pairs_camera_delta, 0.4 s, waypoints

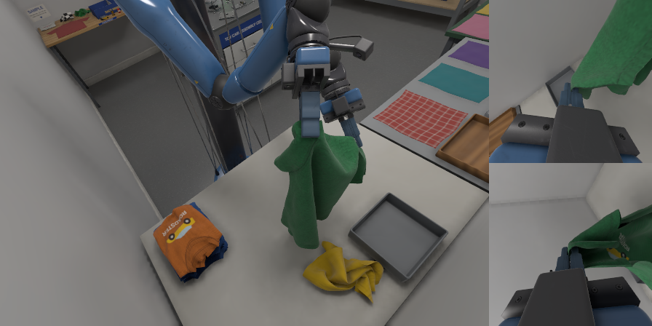R 109 -54 399, -1 100 -9, 10 9 99, 6. L 275 -49 585, 34 94 -4, -82 32 47, 3. Base. Camera 796, -16 -61 -78

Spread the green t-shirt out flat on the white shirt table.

R: position x=-8 y=+17 z=+8 rotation rx=+3.0 ry=-7.0 rz=-8.6 grip=-1 | L: position x=+15 y=-35 z=-18 rotation rx=+8.4 ry=+8.5 rz=-1.7 grip=-3 | base forward=+0 left=+0 turn_left=+0.0
